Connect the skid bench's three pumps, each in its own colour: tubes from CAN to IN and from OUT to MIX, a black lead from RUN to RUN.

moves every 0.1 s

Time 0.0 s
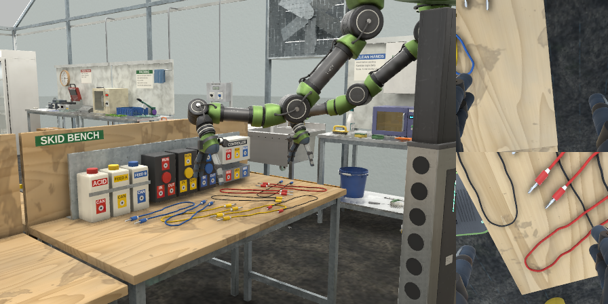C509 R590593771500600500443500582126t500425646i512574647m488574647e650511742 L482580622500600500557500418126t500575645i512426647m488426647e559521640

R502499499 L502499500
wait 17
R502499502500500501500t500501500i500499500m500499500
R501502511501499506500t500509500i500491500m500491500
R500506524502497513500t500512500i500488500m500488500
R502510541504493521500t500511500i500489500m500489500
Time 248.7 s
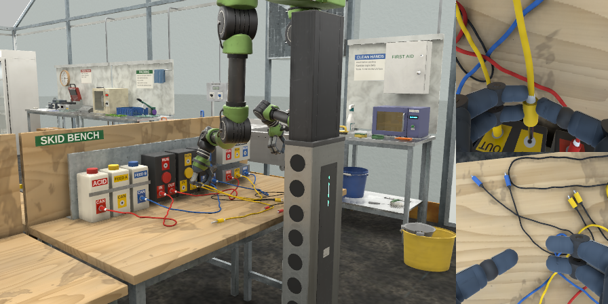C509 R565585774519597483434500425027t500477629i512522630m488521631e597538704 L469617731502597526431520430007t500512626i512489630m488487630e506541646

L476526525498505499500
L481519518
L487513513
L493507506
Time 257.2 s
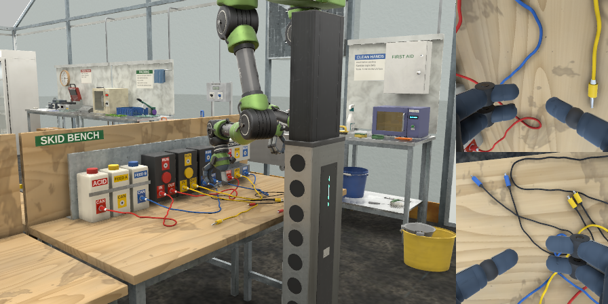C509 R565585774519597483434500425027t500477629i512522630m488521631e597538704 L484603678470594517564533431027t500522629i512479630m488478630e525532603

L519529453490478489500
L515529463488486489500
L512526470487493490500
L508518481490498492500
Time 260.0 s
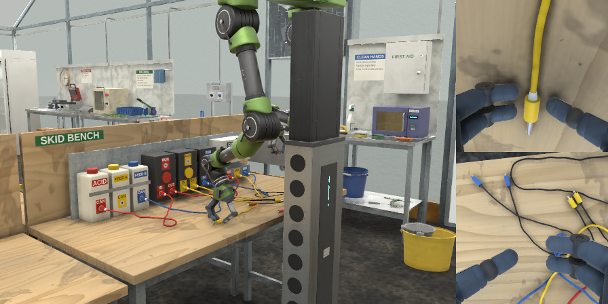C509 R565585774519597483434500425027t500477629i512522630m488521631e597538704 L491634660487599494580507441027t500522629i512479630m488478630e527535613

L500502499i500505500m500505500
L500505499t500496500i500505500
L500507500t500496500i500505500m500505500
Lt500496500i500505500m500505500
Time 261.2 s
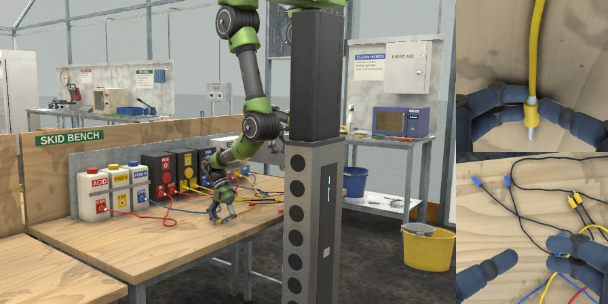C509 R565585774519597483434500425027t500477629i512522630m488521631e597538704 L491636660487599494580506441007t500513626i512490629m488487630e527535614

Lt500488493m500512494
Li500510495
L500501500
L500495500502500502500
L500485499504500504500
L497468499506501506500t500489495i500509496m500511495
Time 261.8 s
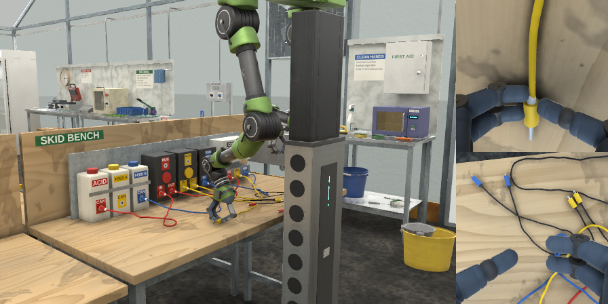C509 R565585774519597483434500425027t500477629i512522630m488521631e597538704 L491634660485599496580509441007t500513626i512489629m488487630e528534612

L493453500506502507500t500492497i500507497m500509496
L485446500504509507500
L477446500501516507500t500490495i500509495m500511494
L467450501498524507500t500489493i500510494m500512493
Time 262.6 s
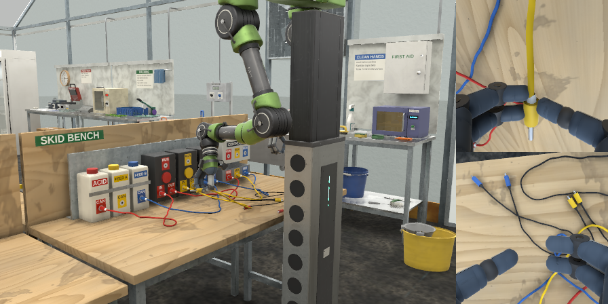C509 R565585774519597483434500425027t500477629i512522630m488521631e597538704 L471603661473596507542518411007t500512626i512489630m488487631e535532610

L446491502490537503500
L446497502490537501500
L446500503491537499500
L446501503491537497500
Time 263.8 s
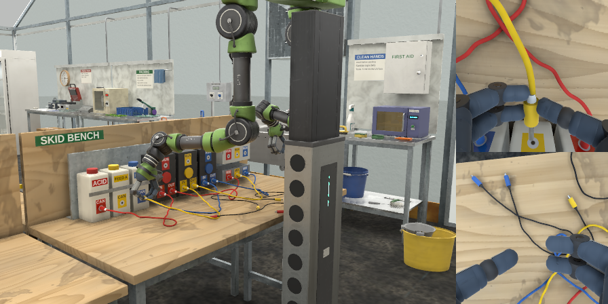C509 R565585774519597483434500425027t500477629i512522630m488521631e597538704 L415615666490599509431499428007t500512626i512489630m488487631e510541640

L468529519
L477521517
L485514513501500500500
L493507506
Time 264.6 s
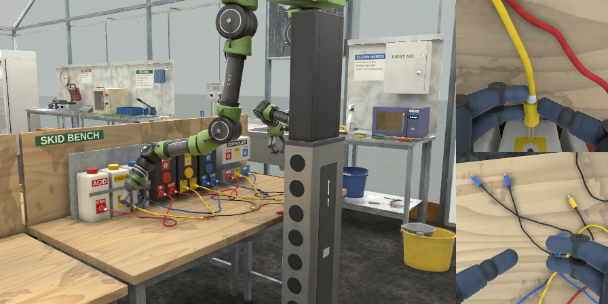C509 R565585774519597483434500425027t500477629i512522630m488521631e597538704 L405624673490599509429499430007t500513627i512489630m488487631e497541646

hold
hold
hold
L502498499
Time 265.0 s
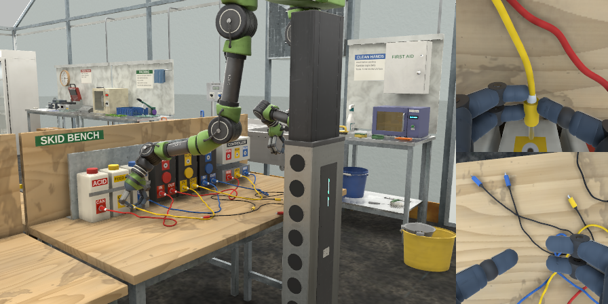C509 R565585774519597483434500425027t500477629i512522630m488521631e597538704 L404624673490599509429499430007t500513627i512489630m488487631e497541646

hold
hold
hold
hold
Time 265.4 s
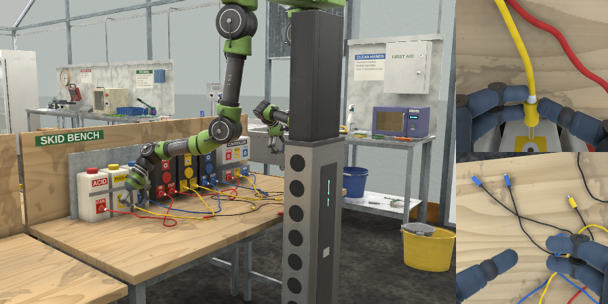C509 R565585774519597483434500425027t500477629i512522630m488521631e597538704 L405624673490599509429499430007t500513627i512489630m488487631e497541646

hold
hold
hold
hold
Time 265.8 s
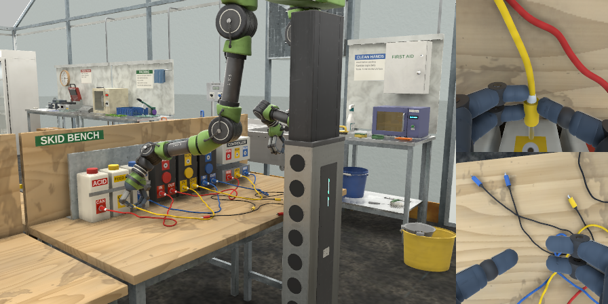C509 R565585774519597483434500425027t500477629i512522630m488521631e597538704 L405624673490599509429499430007t500513627i512489630m488487631e497541646

hold
hold
L500499500
L495499504499501500500
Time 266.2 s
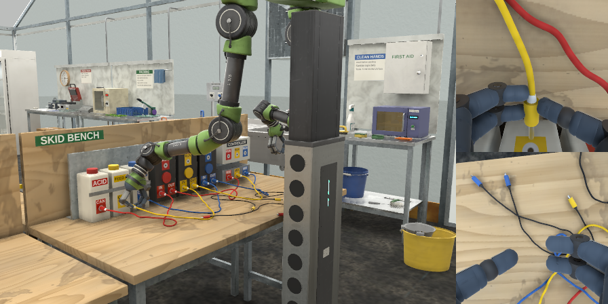C509 R565585774519597483434500425027t500477629i512522630m488521631e597538704 L405624673490599509429499430007t500513627i512489630m488487631e497541646

L491498508499501499500
L487497511499501499500
L488498511499501499500
L488498510
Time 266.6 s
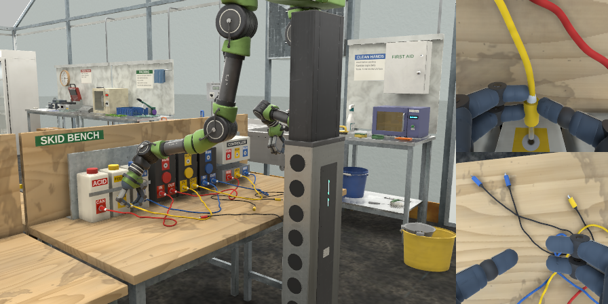C509 R565585774519597483434500425027t500477629i512522630m488521631e597538704 L401624676491599508428499430007t500513627i512489630m488487631e492540649

L491499508
hold
hold
hold
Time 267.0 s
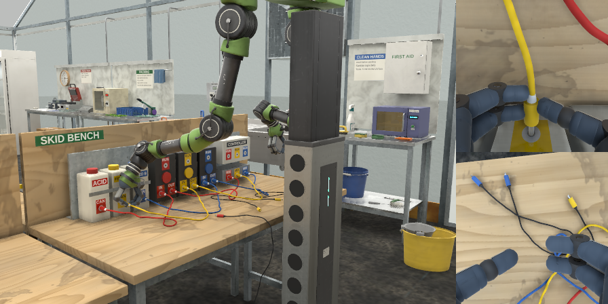C509 R565585774519597483434500425027t500477629i512522630m488521631e597538704 L398624678491599508428499431007t500513627i512489630m488487631e489539650

hold
hold
hold
L497499503
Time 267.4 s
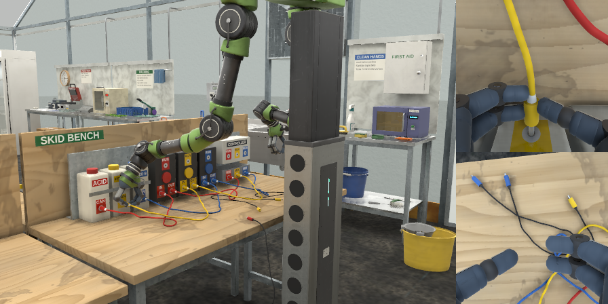C509 R565585774519597483434500425027t500477629i512522630m488521631e597538704 L398624678491599508428499431007t500513627i512489630m488487631e489539650

L493498507
L490498510
L488498511t500490494i500509495m500511494
L488498511t500488493i500511494m500512493
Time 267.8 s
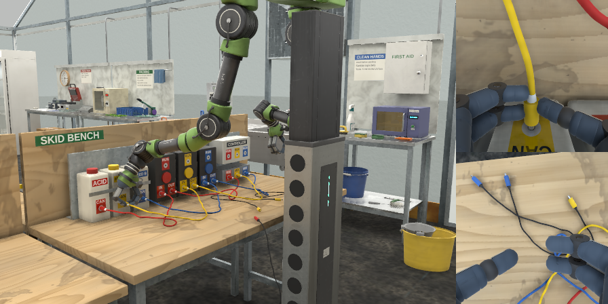C509 R565585774519597483434500425027t500477629i512522630m488521631e597538704 L396624680492599507428499430007t500513627i512489630m488487631e486538652

L487497512t500487492i500512493m500513492
L486497513
L487498512
L490498510
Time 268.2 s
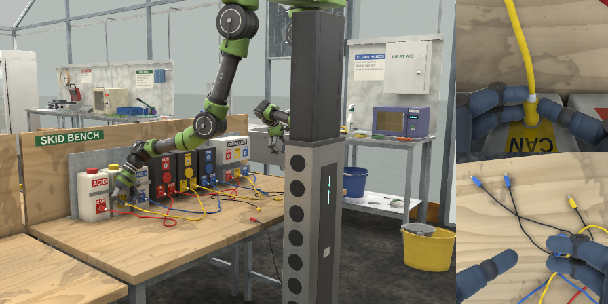C509 R565585774519597483434500425027t500477629i512522630m488521631e597538704 L394624682492599507428499430007t500512626i512489630m488487630e482537654

L490497510
hold
hold
hold
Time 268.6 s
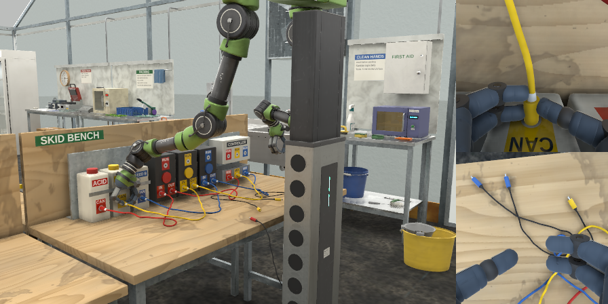C509 R565584773519597483434500425027t500477629i512522630m488521631e597538704 L394624682492599507428499430007t500512626i512489630m488487630e482537654

hold
hold
L497498503
L502499498
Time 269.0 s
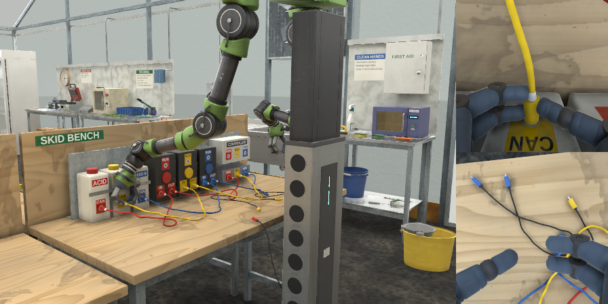C509 R565584774519597483434500425027t500477629i512522630m488521631e597538704 L394624682491599508428499430007t500512626i512489630m488487630e482537654

L503500497
L503500498
hold
hold
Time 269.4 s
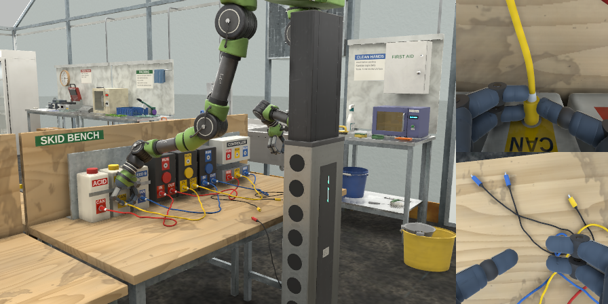C509 R564585774519597483434500425027t500477629i512522630m488521631e597538704 L394624682491599508428499431007t500512626i512489630m488487630e484538653

hold
hold
hold
hold
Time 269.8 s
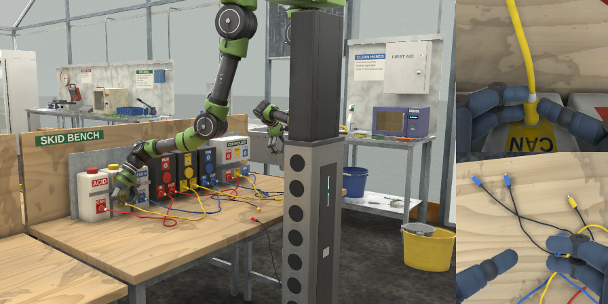C509 R565585774519597483434500425027t500477629i512522630m488521631e597538704 L394624682491599508428499431007t500512626i512489630m488487630e484538653

L501499499
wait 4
Lt500490494i500509495m500511494
Lt500497499i500502498m500503497
Lt500506502i500493500m500495499
Lt500508503i500491501m500493500
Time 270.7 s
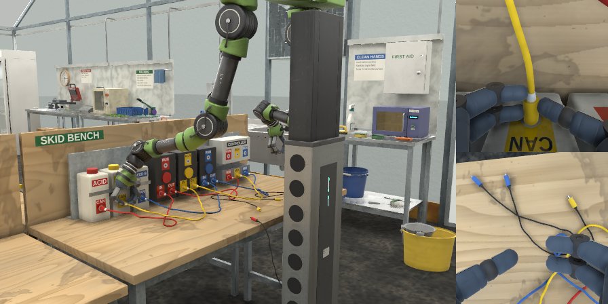C509 R565585774519597483434500425027t500477629i512522630m488521631e597538704 L394623682491599508428499431012t500515627i512486630m488485630e484538653

Lt500509503i500491500m500493500
Li500495501
Lt500502500i500498500m500498500
hold
Lt500499500m500501500
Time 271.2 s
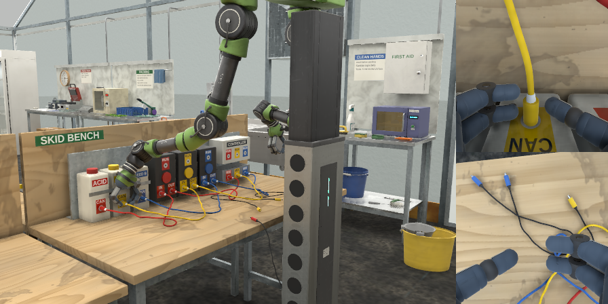C509 R565585774519597483434500425027t500477629i512522630m488521631e597538704 L394624682491599508428499431025t500521629i512480631m488479630e484538653

L501499500
L505494496
L513485491
L524474484
L536463481
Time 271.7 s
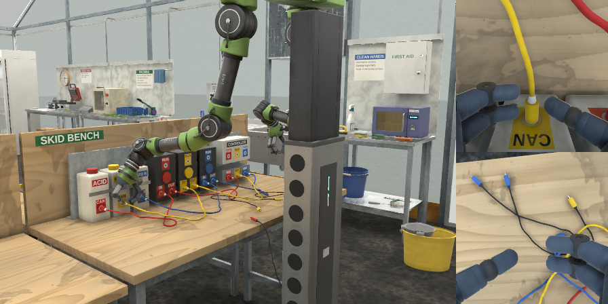C509 R564585774519597483434500425027t500477629i512522630m488521631e597538704 L397619679491599508428499431024t500521630i512480631m488480630e489539650

L546458482500501499500
L554458486500502499500
L560465490500503498500
L564473492500503497500
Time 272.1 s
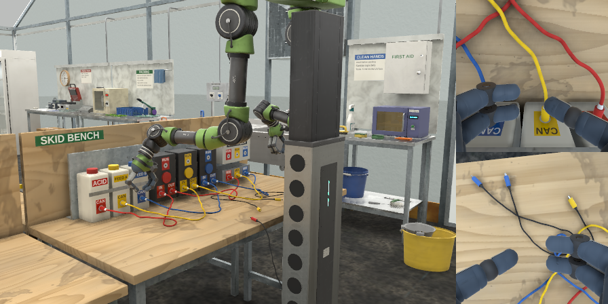C509 R565585774519597483434500425027t500477629i512522630m488521631e597538704 L415605674492599508427499432024t500521630i512480631m488480630e508542641

L567483493500504497500
L569492493500504497500
L571497494500505496500
L571499494500505496500
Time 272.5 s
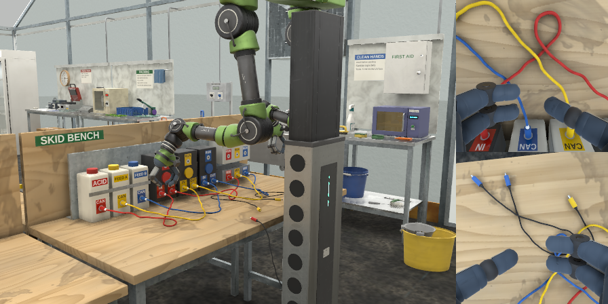C509 R565585774519597483434500425027t500477629i512522630m488521631e597538704 L439601672495600508423502436024t500521630i512480631m488480630e525539629

L570500494500505496500
L570500494500505496500
L570500495500505496500
L570500495500505496500
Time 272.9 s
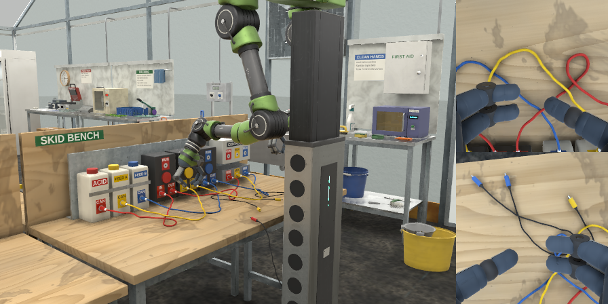C509 R565585774519597483434500425027t500477629i512522630m488521631e597538704 L464601670500600508420504441024t500521630i512480631m488480630e533533611

L568501495500505496500
L564501495500504496500
L561501495499504496500
L558501496499503497500
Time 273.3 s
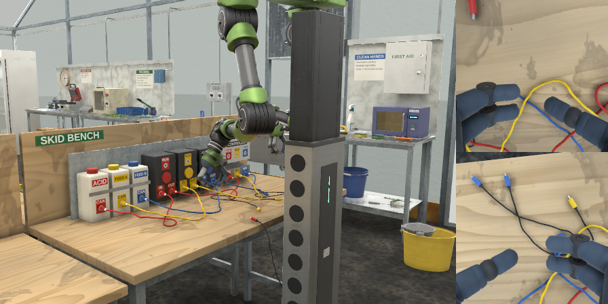C509 R565585774519597483434500425027t500477629i512522630m488521631e597538704 L487601668504600507417507445024t500521630i512480631m488480630e518527592

L557503496499503497500
L556509496500503497500
L557515496500503497500
L555522496499503497500
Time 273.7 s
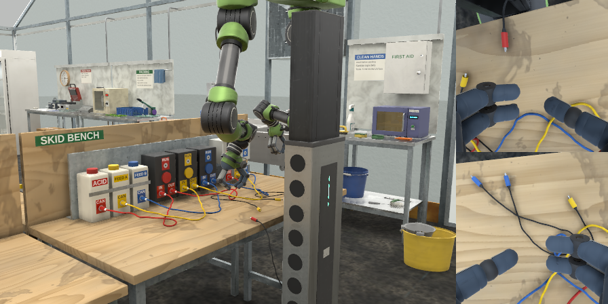C509 R565585774519597483434500425027t500477629i512522630m488521631e597538704 L507603667506600507415509448024t500521630i512480631m488480630e489526594

L551528496
L544530496
L537528497
L526521498
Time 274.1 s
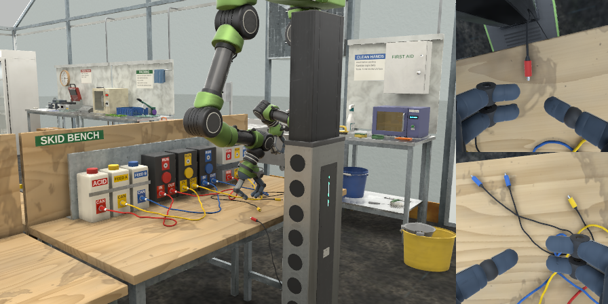C509 R565585774519597483434500425027t500477629i512522630m488521631e597538704 L523613665507600506414510450024t500521630i512480631m488480630e478531610

L514511499
L505504499
hold
hold
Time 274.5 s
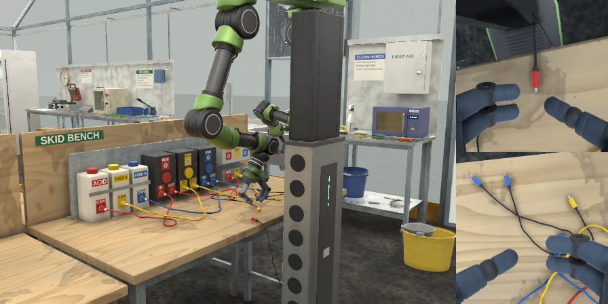C509 R565585774519597483434500425027t500477629i512522630m488521631e597538704 L526616665508600506414510449024t500521630i512480631m488480630e478532613

hold
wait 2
L501500501
hold
hold
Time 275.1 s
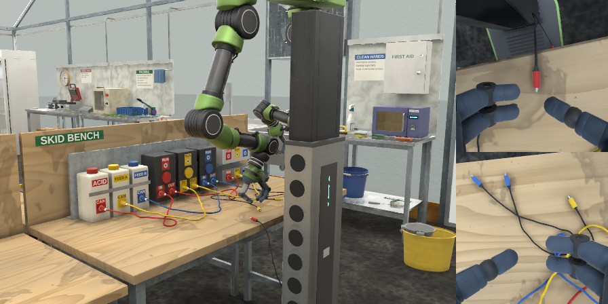C509 R565585774519597483434500425027t500477629i512522630m488521631e597538704 L526616665508599506414510449024t500521630i512480631m488480630e479533613

hold
L501509499501497501500
L501518499501494502500
L502529498501490504500
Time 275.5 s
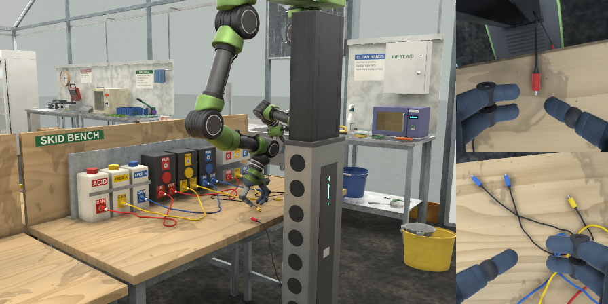C509 R565585774519597483434500425027t500477629i512522630m488521631e597538704 L527620665507600507417509446024t500521630i512480631m488480630e479533614

L502535498501489504500
L502535498501492503500
L500530499
L500521499
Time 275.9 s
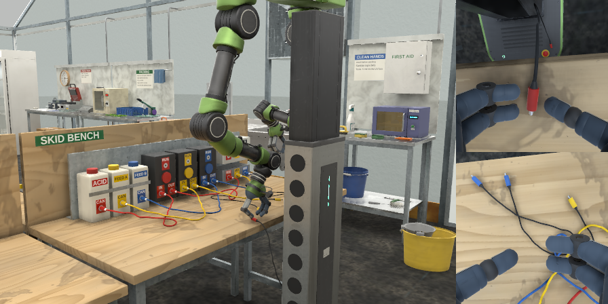C509 R565585774519597483434500425027t500477629i512522630m488521631e597538704 L527632665502600508421507439024t500521630i512480631m488480630e482535619

L500513499
L501506500
L501502500
hold
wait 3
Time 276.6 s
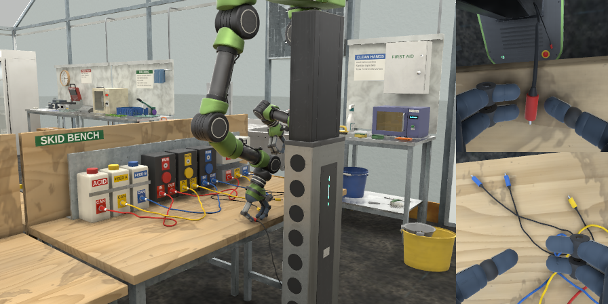C509 R565585774519597483434500425027t500477629i512522630m488521631e597538704 L527634665502600508421507439024t500521630i512480631m488480630e483536620

L500500499
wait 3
Lt500496500i500504500m500504500
L500500500t500495500i500505500m500505500
L500505500t500495500i500505500
L500509500t500495500i500505500m500505500
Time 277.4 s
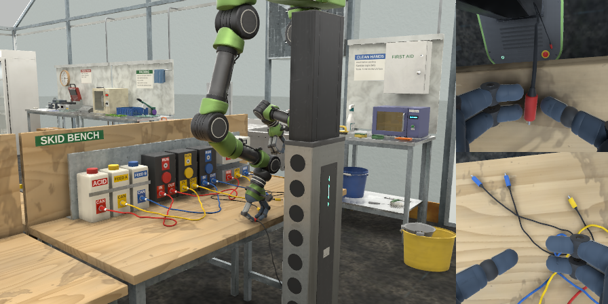C509 R565585774519597483434500425027t500477629i512522630m488521631e597538704 L527634665502600508421507439015t500517630i512484631m488484630e484536620

L500508500t500495500i500505500m500505500
Lt500496501i500505500m500505500
Lt500502502i500505500m500499500
Lt500500501i500502499m500502499
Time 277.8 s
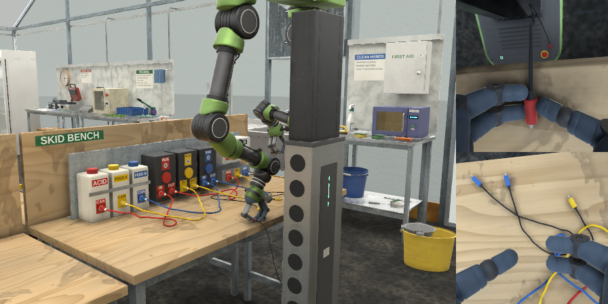C509 R565585774519597483434500425027t500477629i512522630m488521631e597538704 L526635664502600508421507439007t500512628i512488631m488487631e484536620

Lt500494497i500506497m500507496
Lt500487492i500509494m500512493
Lt500486491i500511493m500513493
hold
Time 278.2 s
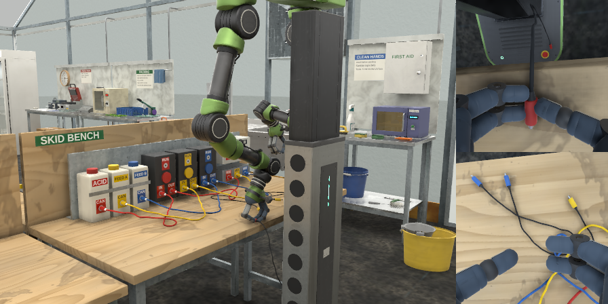C509 R565585774519597483434500425027t500477629i512522630m488521631e597538704 L527636664502600508421507439005t500510626i512489629m488488630e484536620

Lt500488493
hold
hold
hold
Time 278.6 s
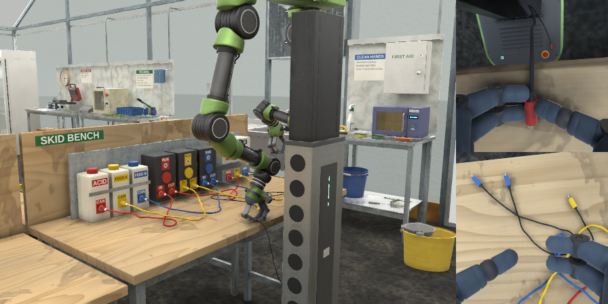C509 R565585774519597483434500425027t500477629i512522630m488521631e597538704 L527636664503600508421507439004t500510625i512489629m488488630e484536620

hold
L500497501501500499500
L498489502502500498500
L494475504504500498500
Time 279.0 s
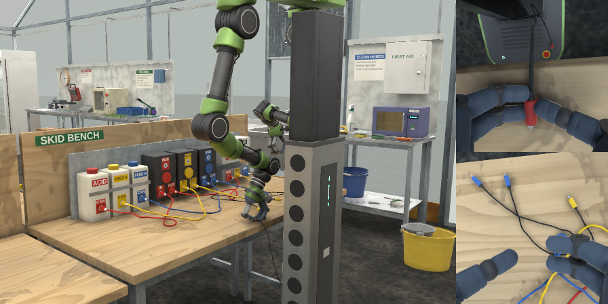C509 R565585774519597483434500425027t500477629i512522630m488521631e597538704 L526635665504600509421509439004t500510626i512489629m488488630e483536619

L490462507505500497500
L485456511506500499500
L482455514506500500500
L479456517506501503500
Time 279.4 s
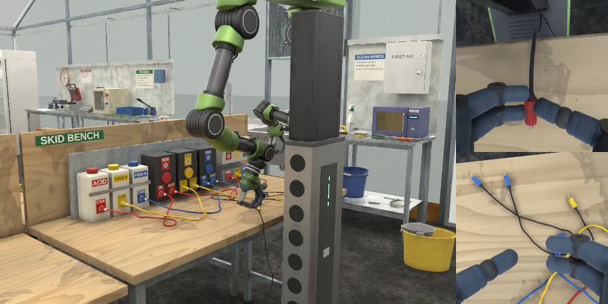C509 R565585774519597483434500425027t500477629i512522630m488521631e597538704 L522621669506599516422514440004t500510626i512489629m488488630e480532610

L478458519506501504500
L477460521505501505500
L476461521505500506500
L475461522505500506500
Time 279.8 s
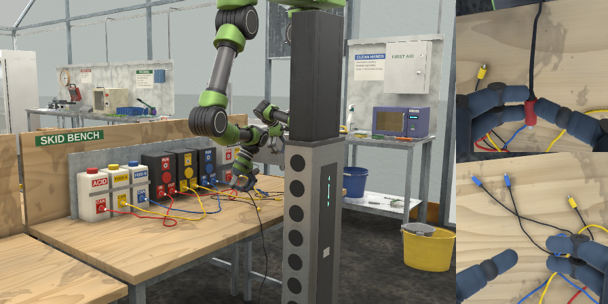C509 R565585774519597483434500425027t500477629i512522630m488521631e597538704 L513606676501598521420514441004t500510626i512489629m488488630e484530602

L475462523505501506500
L474462523504501507500
L474463523504501507500
L474463523504501507500
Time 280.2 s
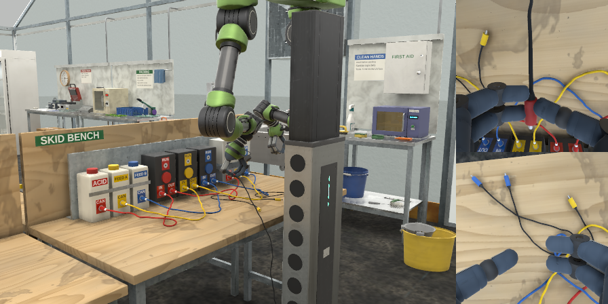C509 R565585774519597483434500425027t500477629i512522630m488521631e597538704 L504592684494596527419511443004t500510626i512489629m488488630e491530599

L474464524504501507500
L473464524505501507500
L472465524505501506500
L472465524504501506500
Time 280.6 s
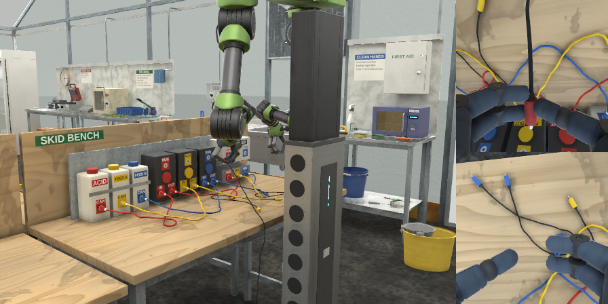C509 R565585774519597483434500425027t500477629i512522630m488521631e597538704 L494579693488594532417508445004t500510626i512489629m488488630e499532600

L472466525504502506500
L471466526503502506500
L471467526503502505500
L470467526503501504500
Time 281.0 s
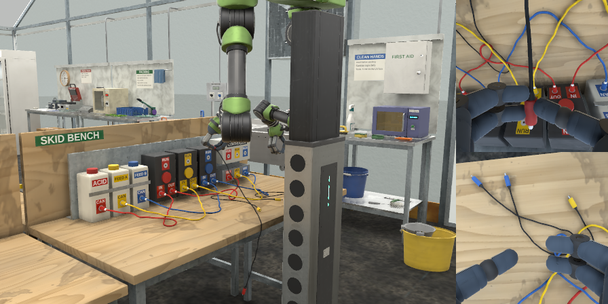C509 R565585774519597483434500425027t500477629i512522630m488521631e597538704 L484567702483592536415505447004t500510626i512489629m488488630e507535608

L470468526502501504500
L470468526502501504500
L470468527502502504500
L470468527502502503500
